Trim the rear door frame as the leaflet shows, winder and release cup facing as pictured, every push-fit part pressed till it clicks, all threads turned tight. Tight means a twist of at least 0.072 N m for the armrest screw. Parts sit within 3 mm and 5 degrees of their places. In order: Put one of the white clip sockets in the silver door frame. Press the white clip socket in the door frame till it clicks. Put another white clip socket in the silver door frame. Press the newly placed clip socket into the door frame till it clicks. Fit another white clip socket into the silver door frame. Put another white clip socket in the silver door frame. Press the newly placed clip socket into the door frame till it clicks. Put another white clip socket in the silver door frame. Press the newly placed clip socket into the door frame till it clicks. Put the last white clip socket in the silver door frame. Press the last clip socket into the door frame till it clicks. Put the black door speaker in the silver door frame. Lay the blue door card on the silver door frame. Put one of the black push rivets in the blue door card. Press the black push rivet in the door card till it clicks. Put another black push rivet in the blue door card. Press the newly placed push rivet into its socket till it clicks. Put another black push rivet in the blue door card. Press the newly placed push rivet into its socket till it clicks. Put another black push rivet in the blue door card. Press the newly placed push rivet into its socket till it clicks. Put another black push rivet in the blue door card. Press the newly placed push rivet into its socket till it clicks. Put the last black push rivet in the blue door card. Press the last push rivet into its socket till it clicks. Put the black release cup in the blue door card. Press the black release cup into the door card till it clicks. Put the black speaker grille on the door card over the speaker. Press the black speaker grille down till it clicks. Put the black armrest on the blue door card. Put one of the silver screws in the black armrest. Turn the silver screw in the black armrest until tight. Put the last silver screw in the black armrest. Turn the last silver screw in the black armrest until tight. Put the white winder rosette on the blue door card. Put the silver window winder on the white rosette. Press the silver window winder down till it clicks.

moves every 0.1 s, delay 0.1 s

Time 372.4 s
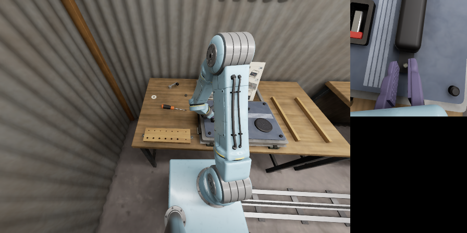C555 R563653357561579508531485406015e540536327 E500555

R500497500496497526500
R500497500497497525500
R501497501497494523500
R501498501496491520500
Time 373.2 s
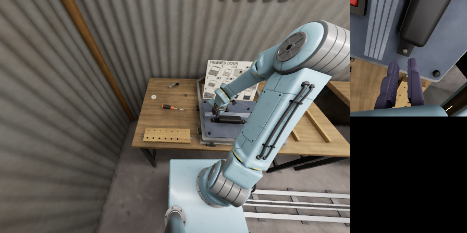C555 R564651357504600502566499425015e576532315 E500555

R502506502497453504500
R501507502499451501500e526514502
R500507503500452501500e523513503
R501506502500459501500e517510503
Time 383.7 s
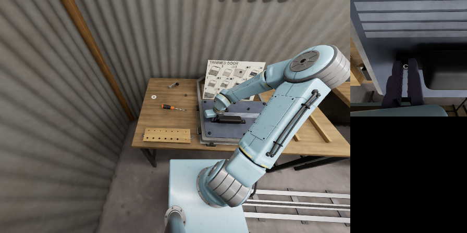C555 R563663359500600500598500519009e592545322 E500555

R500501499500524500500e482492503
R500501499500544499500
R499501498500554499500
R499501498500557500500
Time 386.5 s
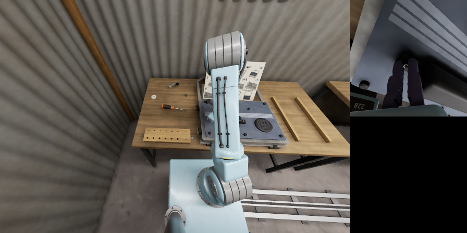C555 R563663359500600500584500554008e530543332 E500555

R502501498500560499500
R501501497501561499500
R501501497501560499500
R500501497500559500500
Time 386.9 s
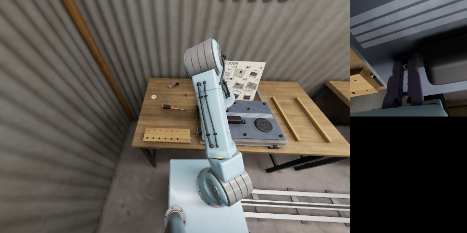C555 R563663358500600500595500468008e517549334 E500555

R500501498500543499500
R500501499500519499500
hold
hold
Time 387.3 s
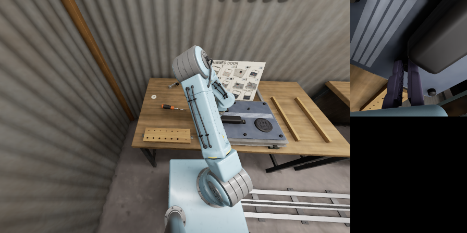C555 R563663358500600500576500435008e512553335 E500555

R501501499500501500510
R501500499500497500505
R502498500500476500500
R501496502500453500500
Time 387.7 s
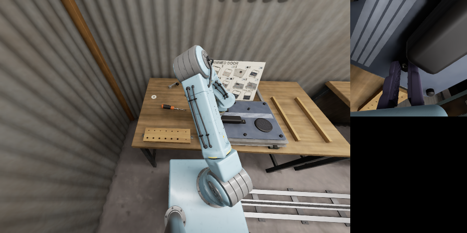C555 R563663358500600500585500448013e514551335 E500555

R500495503500444500500
R499496504500440500500
R499498504500442500500
R499499503500442501500
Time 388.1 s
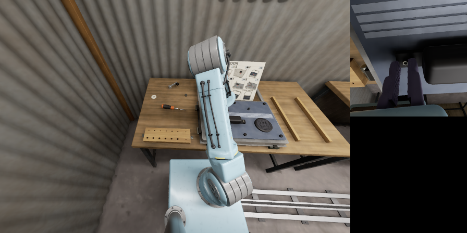C555 R563661359500600500598500522013e522545332 E500555

R499499502500441501500
R498500502500441500500
R497500502500441500500
R497500502499442500500
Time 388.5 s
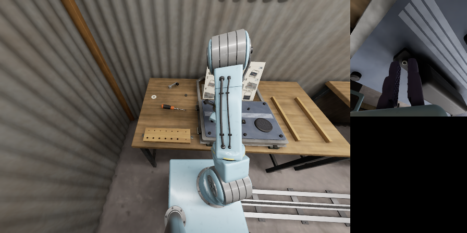C555 R562661360500600500534500594013e537539330 E500555

R497500501500442500500
R497500499500442500500
R497499498500442500500
R497500498500441500500
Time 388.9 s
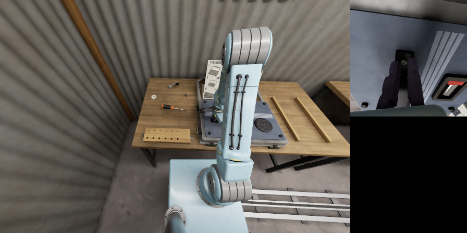C555 R561661360500600500447500585013e546537328 E500555

R498500498500443500500
R499500498500442500500
R499500498500441500500
R499500497500442500500
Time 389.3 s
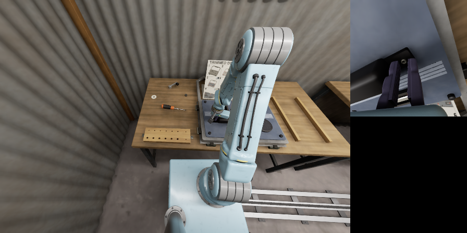C555 R560661359500600500401500512013e554536326 E500555

R500500497500442500500
R501500497500443500500
R502500497500443500500
R502500498500441500500
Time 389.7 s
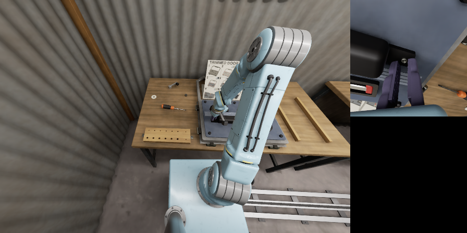C555 R561661358500600500421500439013e560536325 E500555

R502500498500440500500
R503500499501441500500
R503500499501442500500
R503500500500443500500
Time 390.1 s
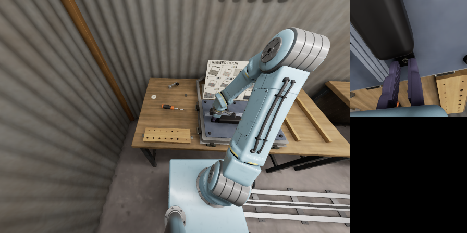C555 R562661357500600500510500400013e571537323 E500555

R503500501500441500500
R503500502500443501500
R502501502500443500500
R502503503500444500500
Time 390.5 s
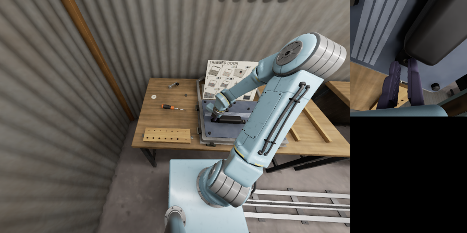C555 R563661358500600500577500437013e580539322 E500555

R501504503500445500500
R502505502500446500500e525514500
R502505502500463500500e522513500
Re512509501
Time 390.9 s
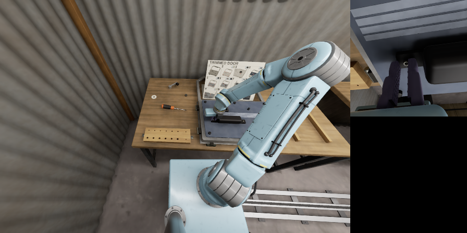C555 R563662359500600500599500513013e589543322 E500555

R502505501500499500500
hold
R499500500500500500487
R499500500
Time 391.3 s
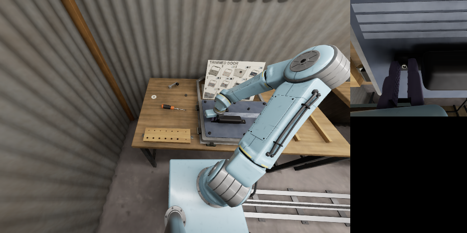C555 R564663359500600500598500518011e592545322 E500555

R498500500
hold
R500500500500502500500
R500500499500519500500e485492503
